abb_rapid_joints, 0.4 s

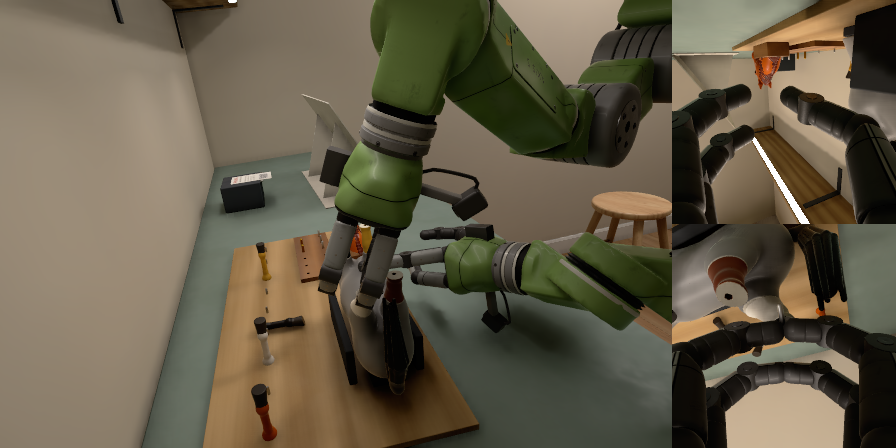R joints -19 24 36 62 113 136 80, 639 -68 146, 32 -17 -93, 48 88 0, 0, tips 17 -7 129, 18 7 129, -18 5 129, -18 -5 129. L joints -29 8 -5 96 78 -55 -144, 488 -213 80, 32 -92 -21, 95 31 6, 21, tips 18 4 145, 18 -33 147, -18 -33 146, -18 109 122. Torso joints 688. Base. Camera 733 260 359, -24 -89 -38, -94 31 -12
T_ROB_R: MoveAbsJ [-19.4,24.3,36.1,61.6,113.1,136.1,80.1], vmax, fine, tool0;
T_ROB_R: g_MoveTo 0.0;
T_ROB_R: Set_thumb [17.4,-6.7,128.6];
T_ROB_R: Set_index [18.4,7.4,129.3];
T_ROB_R: Set_middle [-18.4,4.8,129.0];
T_ROB_R: Set_ring [-18.4,-5.1,129.2];
T_ROB_L: MoveAbsJ [-28.6,8.2,-5.1,95.9,78.5,-55.3,-143.9], vmax, fine, tool0;
T_ROB_L: g_MoveTo 21.2;
T_ROB_L: Set_thumb [18.4,4.3,145.1];
T_ROB_L: Set_index [18.4,-32.9,146.8];
T_ROB_L: Set_middle [-18.4,-32.8,146.5];
T_ROB_L: Set_ring [-18.4,109.2,122.2];
Set_torso [688.0];
Set_base [0.0,0.0,0.0];

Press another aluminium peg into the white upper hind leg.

T_ROB_R: MoveAbsJ [-19.3,24.7,36.1,61.2,112.7,136.2,79.8], vmax, fine, tool0;
T_ROB_R: Set_thumb [18.0,-8.9,129.2];
T_ROB_R: Set_index [18.4,8.2,129.8];
T_ROB_R: Set_middle [-18.4,5.8,129.1];
T_ROB_R: Set_ring [-18.4,-6.2,129.4];
T_ROB_L: MoveAbsJ [-28.3,8.4,-5.8,94.4,80.1,-55.5,-141.7], vmax, fine, tool0;
T_ROB_L: g_MoveTo 21.7;
T_ROB_L: Set_thumb [18.4,4.8,145.3];
T_ROB_L: Set_index [18.4,-33.0,146.7];
T_ROB_L: Set_middle [-18.4,-33.1,146.7];
T_ROB_L: Set_ring [-18.4,107.4,124.0];
Set_torso [686.9];
Set_base [0.1,-0.1,0.0];
